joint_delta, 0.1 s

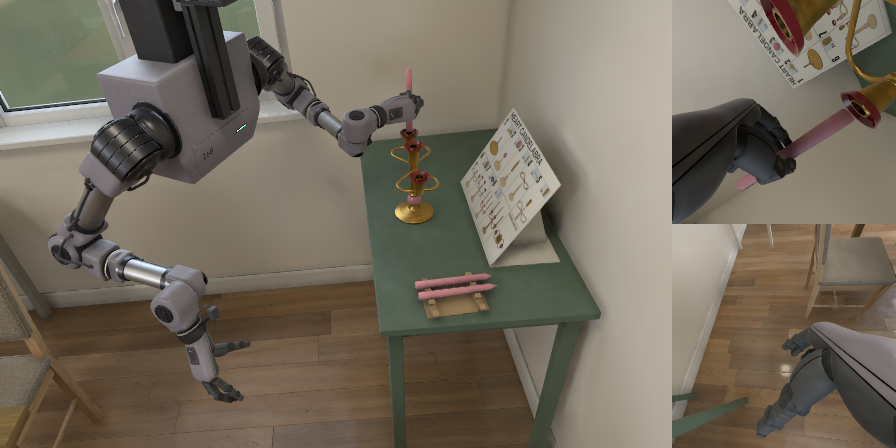R joints -46 12 132 0 -60 100, 241 -297 70, 36 55 -75, 26 -83 -49, 96, tips 15 -12 123, 26 105 124, 5 106 125, -16 106 122, -40 102 103. L joints -35 48 125 -52 -88 9, 291 572 332, -17 98 1, -98 -17 0, 13, tips 15 -32 124, 22 -60 125, 5 -60 125, -12 -43 55, -28 -40 50. Torso joints 520. Base. Camera 860 -766 1033, -43 65 -62, 87 48 -10

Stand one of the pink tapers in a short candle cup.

R500498500498500499500t500500500i500500500r500500500 L501500501504497499487t502482494i499511496m500509496r500500500l500500500 B500500500
